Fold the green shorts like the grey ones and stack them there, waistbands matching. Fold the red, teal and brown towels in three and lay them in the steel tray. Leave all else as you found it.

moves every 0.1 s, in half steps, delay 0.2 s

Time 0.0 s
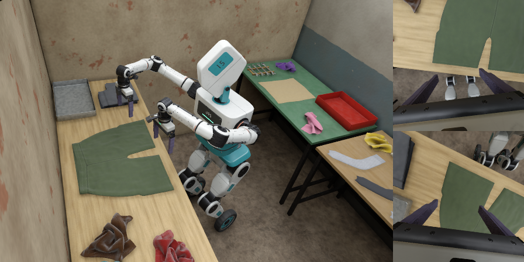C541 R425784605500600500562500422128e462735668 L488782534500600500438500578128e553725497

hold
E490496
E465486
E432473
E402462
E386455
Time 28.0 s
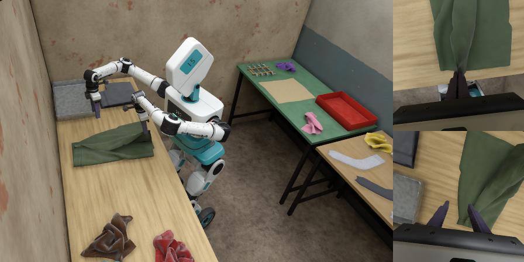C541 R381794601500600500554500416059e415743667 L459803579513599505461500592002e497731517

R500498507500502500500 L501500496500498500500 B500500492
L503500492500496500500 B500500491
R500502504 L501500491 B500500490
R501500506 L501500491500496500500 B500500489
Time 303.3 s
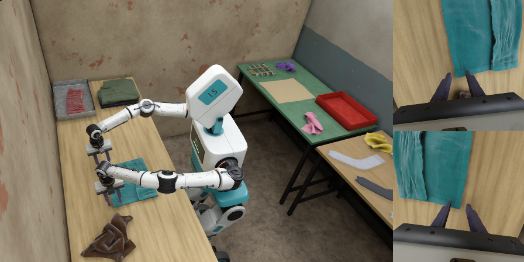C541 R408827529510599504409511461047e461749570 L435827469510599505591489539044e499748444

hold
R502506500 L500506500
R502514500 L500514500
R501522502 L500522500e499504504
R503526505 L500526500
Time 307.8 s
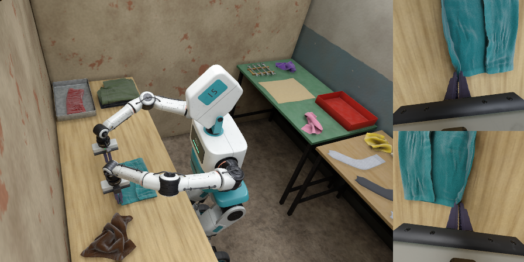C541 R415828532508600503408509461004e461744583 L441828472507600504592492539004e502744438

R539470516496500509500 L539470516496500509500e527456476
R543476517496500509500 L543476517495500511500e528454480
R546482520495500511500 L545482520495500511500e527458484
R546488520495500511500 L546488520495500511500e526462488
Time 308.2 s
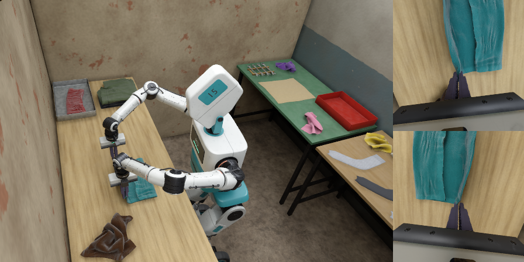C541 R422820536500600500408500461004e465735595 L448820475501600500592499539004e507733433

R546496520495500511500 L546496520495500513500e522464493
R546504520495500513500 L546504520495500513500e519468499
R547510518495500513500 L546510520495500513500e515470504
R547518518493500511500e518518550 L545516518495500513500
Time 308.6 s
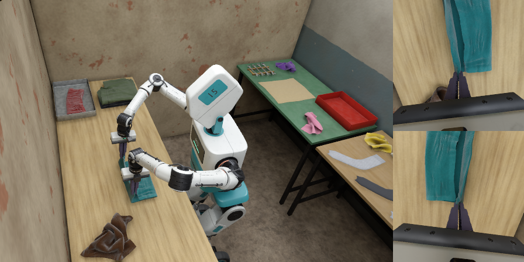C541 R432817540491599496408490461004e470730608 L458817479491599496591510539004e513724431

R545520518493500513500e518528552 L543520519495502513500
R541524519495500513500e516524543 L541524519492500515500
R537526518495500513500e513530536 L539526516494500515500
R531528514495500511500e510534534 L531526514495500513500
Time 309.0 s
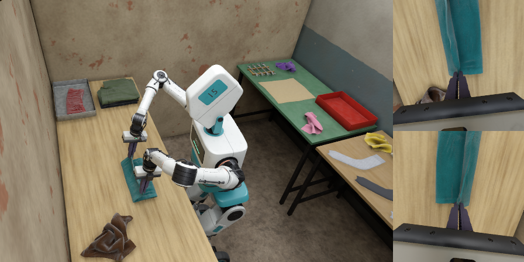C541 R443820544480598491410478462004e475732619 L468820483480598492590521538004e516718433

R524524510496500509500e508528525 L522524510496500509500
R515520506498500508500 L515520506496500507500
R510516502499500506500 L510514502499500506500
L504508501
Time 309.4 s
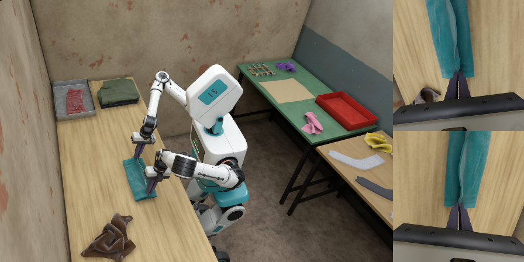C541 R450826547471595487413468463004e477738627 L475826486471595488587532537004e514715439

L501502502
R500500500
hold
hold
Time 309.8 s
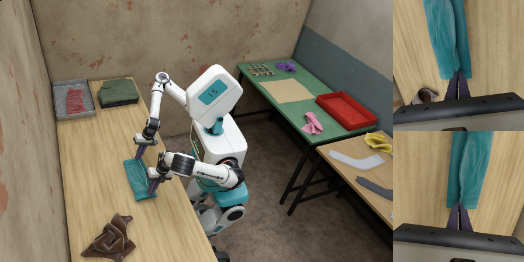C541 R451828548469594487413466463004e477740627 L477828487469594487587534537004e513715441

R503500503500500498500 L504500501500500500500
R509502504501500496500 L510502502500500498500
R511502505501500496500 L511502505501500496500
R511502505503500497511 L511502505501500494511
R511502505504500493500 L510502502502500492500
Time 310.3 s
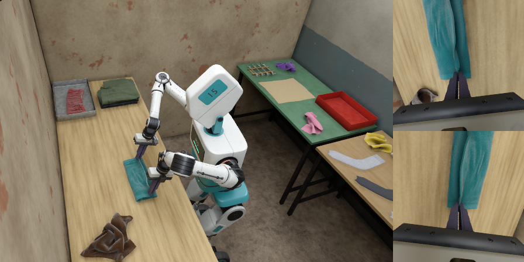C541 R451828548470594487413467463004e478740628 L477828487469594487587533537004e513715441

R511500505505500489524 L510502502505500489524
R509500504505500487500 L509500504505500487500
R512500503505500487528 L513500507505500489513
R515500506505500487500 L515500508505500489500
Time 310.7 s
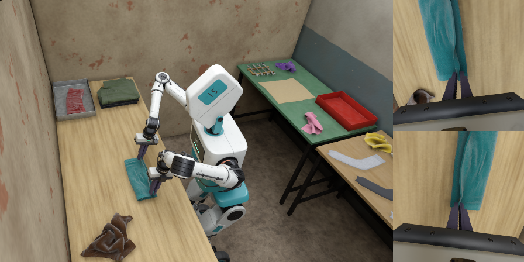C541 R454828549475596490411473463006e477739627 L480828488476596489589526538021e513716439

R516500508505500487500 L515500506505500487500
R517500506505500489500 L517500506505500487500
R519500507505500489504 L520500509505500487504
R520500509505500489500 L520498509505500489500e501502494
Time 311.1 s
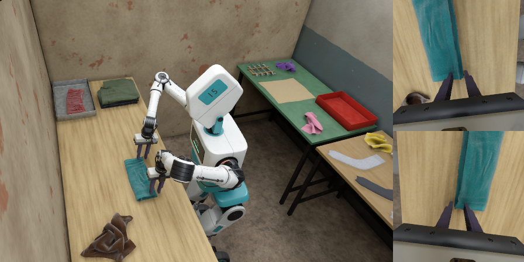C541 R457828550485599494409484462034e477738626 L483828490485599493591516539034e513719436

R520498509504500491500 L521498507504500493500
R518494509502498492500 L519496507503500495500
R515492506501500494507 L515492506501500494507
R510488502 L509486504
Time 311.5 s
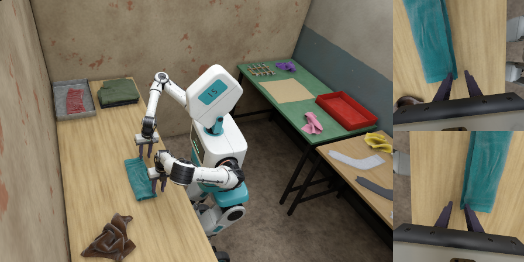C541 R462828552493600497408492461038e476738625 L487828492493600497592508539038e514720434

R502482500500500500505e505486497 L500482500500500500505
R488478497500500502500 L489478495500500502500
R478478490499500504505 L480478491499500504505
R472482489499500506500 L472484489499500506500
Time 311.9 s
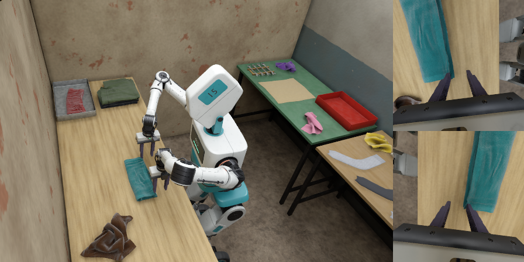C541 R464825553495600498408495461050e477737626 L489825492495600498592505539050e515719433

R472490489498500508500 L472490489496500507500
R481496493 L481494493
hold
hold
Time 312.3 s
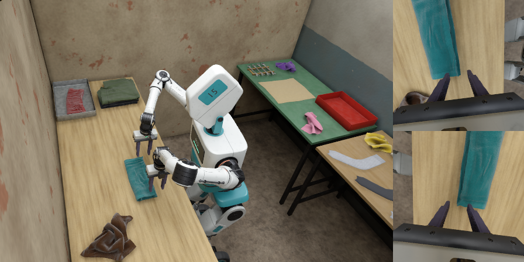C541 R458821551491600496408490461055e477735625 L484821490491600496592510539055e516718432

hold
hold
R499504498498500501500 L498506500
R500510494 L496510501500500502500
R498518491500500502500 L493516502499500504500
